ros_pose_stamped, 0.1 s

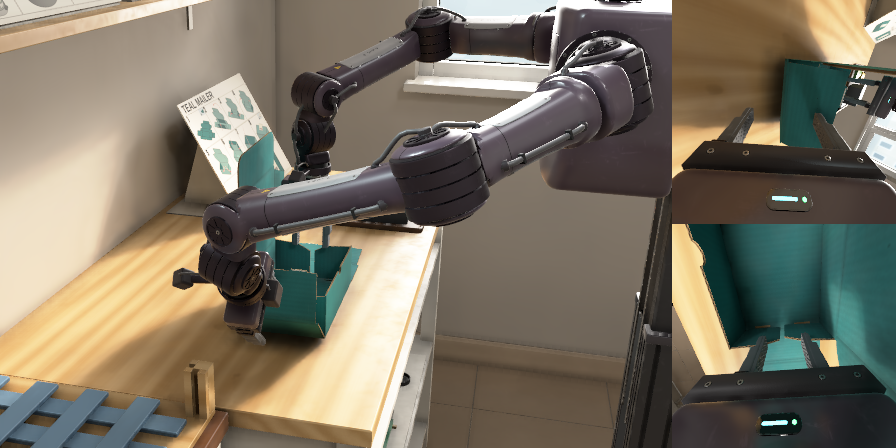R 547 -97 946, 1 4 -100, 100 2 1, 49. L 539 222 952, 2 -72 -69, 1 -69 72, 86. Base. Camera 183 1295 1534, 21 -91 -36, -97 -23 2
right_pose: {position: {x: 0.5472, y: -0.0965, z: 0.9459}, orientation: {x: -0.701, y: -0.713, z: -0.015, w: 0.010}}
right_gripper: {position: 0.0486}
left_pose: {position: {x: 0.5391, y: 0.2224, z: 0.9525}, orientation: {x: 0.919, y: 0.009, z: 0.005, w: 0.394}}
left_gripper: {position: 0.0863}
base: {forward: 0.0000, left: 0.0000, turn_left: 0.000}

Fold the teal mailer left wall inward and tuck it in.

right_pose: {position: {x: 0.5461, y: -0.0982, z: 0.9378}, orientation: {x: -0.701, y: -0.713, z: -0.012, w: 0.012}}
right_gripper: {position: 0.0499}
left_pose: {position: {x: 0.5402, y: 0.1891, z: 0.9521}, orientation: {x: 0.910, y: 0.011, z: 0.002, w: 0.415}}
left_gripper: {position: 0.0684}
base: {forward: -0.0001, left: 0.0001, turn_left: 0.000}
